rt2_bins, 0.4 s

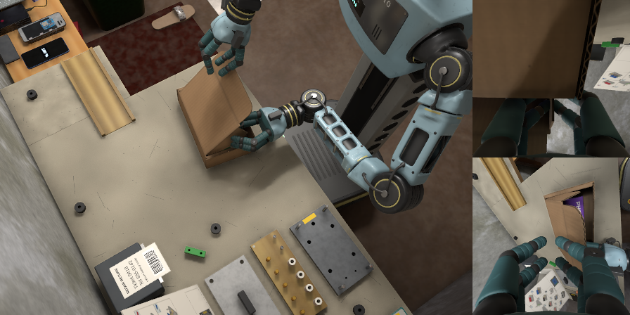R 478 -36 235, 43 15 -89, -89 24 -38, 11, tips 19 -14 131, 19 13 131, -19 14 131, -19 -14 131. L 478 99 103, 100 5 -3, -5 100 -4, 0, tips 18 7 130, 19 -5 130, -19 -6 130, -19 6 130. Base. Camera 704 522 1114, -19 -34 -92, -92 38 5

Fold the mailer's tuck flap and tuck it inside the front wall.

0 101 161 130 97 156 153 229 128 128 128 128 128 128 128 128 128 128 128 128 128 128 128 128 128 128 255 128 128 128 128 128 128 128 128 128 128 128 128 128 128 128
